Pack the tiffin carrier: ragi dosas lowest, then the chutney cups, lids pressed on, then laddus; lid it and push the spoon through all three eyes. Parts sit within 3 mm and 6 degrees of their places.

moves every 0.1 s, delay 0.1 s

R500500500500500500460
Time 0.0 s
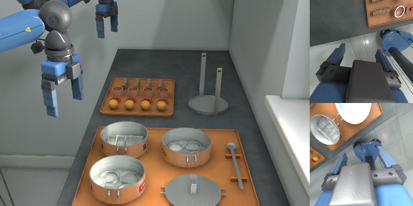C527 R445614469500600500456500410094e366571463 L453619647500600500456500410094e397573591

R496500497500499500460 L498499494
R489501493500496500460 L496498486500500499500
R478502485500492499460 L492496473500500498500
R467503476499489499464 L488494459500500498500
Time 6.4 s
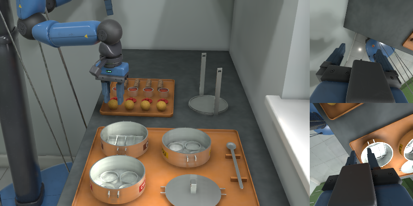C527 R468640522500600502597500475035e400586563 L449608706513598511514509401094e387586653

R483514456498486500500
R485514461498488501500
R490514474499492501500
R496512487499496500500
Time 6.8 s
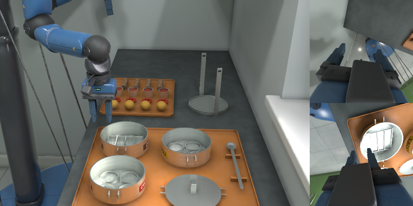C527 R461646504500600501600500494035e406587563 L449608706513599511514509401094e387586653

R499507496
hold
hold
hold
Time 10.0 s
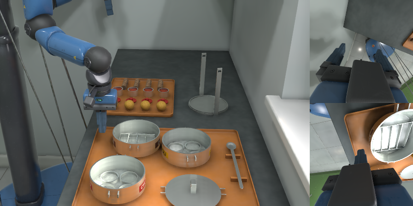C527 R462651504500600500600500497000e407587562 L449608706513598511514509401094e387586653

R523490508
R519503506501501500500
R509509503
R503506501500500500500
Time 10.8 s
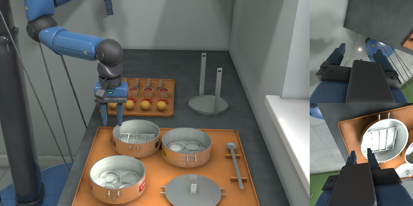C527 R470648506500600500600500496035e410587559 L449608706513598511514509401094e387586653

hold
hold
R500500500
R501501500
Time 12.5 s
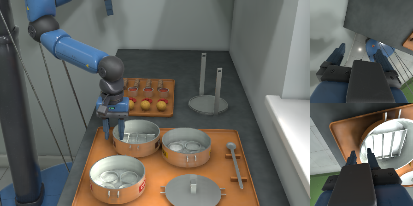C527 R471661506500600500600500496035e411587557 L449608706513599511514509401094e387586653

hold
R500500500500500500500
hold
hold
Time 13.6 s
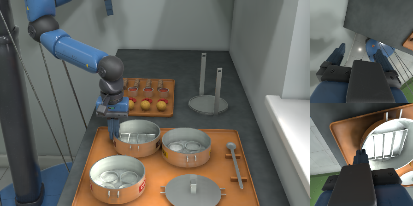C527 R470661506500600500600500495004e411587557 L449608706513599511514509401094e387586653

R506469507500498498500
R511463517500498497500
R518468529500497495500
R524478539500496495500
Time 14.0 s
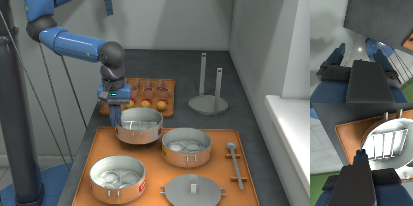C527 R473649510502600500600498498004e409587559 L450608705513598511514509401094e387586653

R527484543501496495500
R528485543501496494500
R527485543501496494500
R527485543501495494500
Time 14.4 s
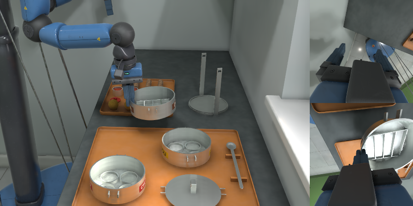C527 R484640528509600500599491504004e406587559 L449608706513599511514509401094e387586653

R528484543501495494500
R528484543501496494500
R528484544502496494500
R529485543502496494500
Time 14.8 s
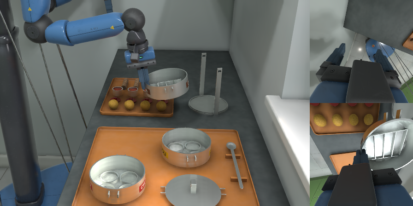C527 R496634546517599501598483510004e408587557 L449608706513598511514509401094e387586653

R535487538502496494500
R540490532502495494500
R543493523501496494500
R543497514501497495500
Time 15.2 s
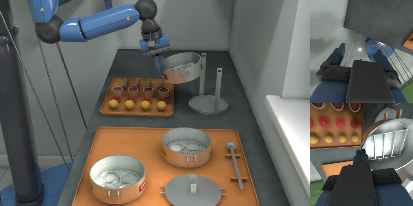C527 R511628563524597505595475516004e418587557 L449608706513598511514509401094e387586653

R533499508501497496500
R520499504
R509498501
hold
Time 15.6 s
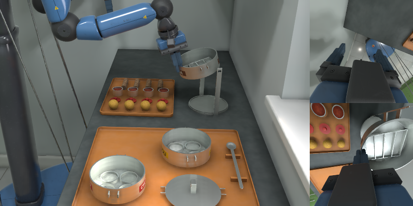C527 R526628568529596507593471520004e430586558 L450608706513599511514509401094e387586653

R499499499500500498500
hold
R500499500
hold
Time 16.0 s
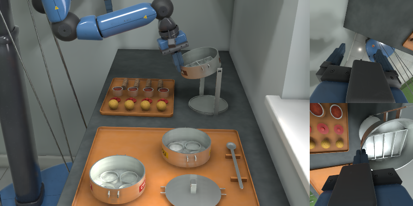C527 R526628567530595506593469520004e430586558 L449608706513599511514509401094e387586653

hold
hold
R506501504
R513502508
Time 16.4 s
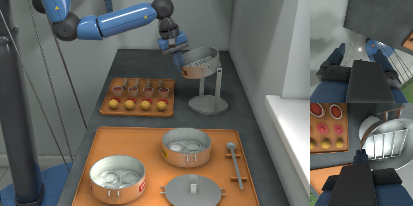C527 R526628567530595506593469520004e430586558 L450608706513599511514509401094e387586653

R519502509
R522502508
R521501507500499500500
R517499505499499502500
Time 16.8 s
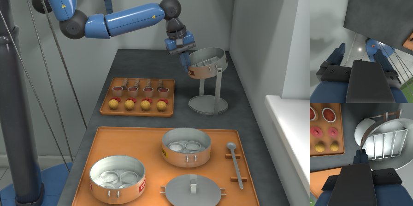C527 R534629571530595506593470520004e437584559 L449608706513598511514509401094e387586653

R508496502498500505500
R501495500498500508500
R500494499498500510500
R499494499497501511500
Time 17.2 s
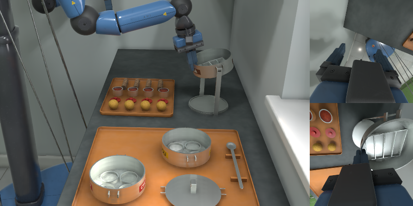C527 R538628572522597504595478522004e446581560 L449608706513598511514509401094e387586653

R499495500497501510500
R499497500498500510500
R498498500498500508500
R498499500499500505500
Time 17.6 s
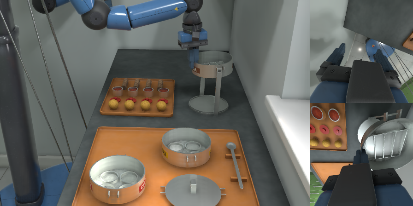C527 R537627572505600501597495522004e455576562 L450608706513599511514509401094e387586653

hold
R500499499500500500500
hold
hold
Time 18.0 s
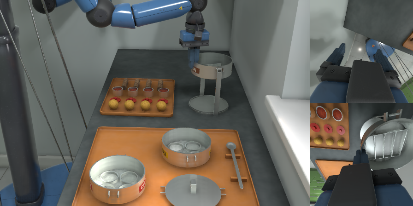C527 R537627572500600500598500522004e458575562 L450608706513599511514509401094e387586653

hold
R499507501
R499516501
R499526500
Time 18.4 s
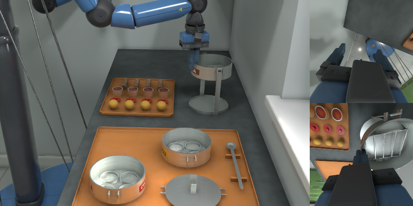C527 R537629572500600499598500522004e458575562 L450608706513599511514509401094e387586653

R500532500
R500536500
R500536500
R499535500
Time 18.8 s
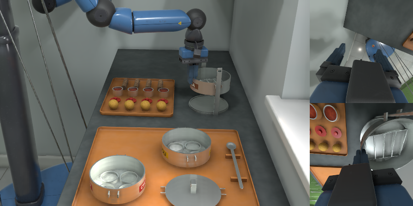C527 R537644572500600499598500522004e458575562 L450608706513599511514509401094e387586653

R499533500
R500526500
R500518500
R500510500
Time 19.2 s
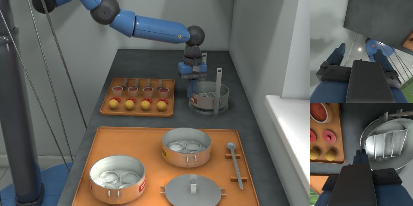C527 R537658572500600499598500522004e461573562 L450608706513599511514509401094e387586653

R500506500500500500512
hold
R499501500
hold
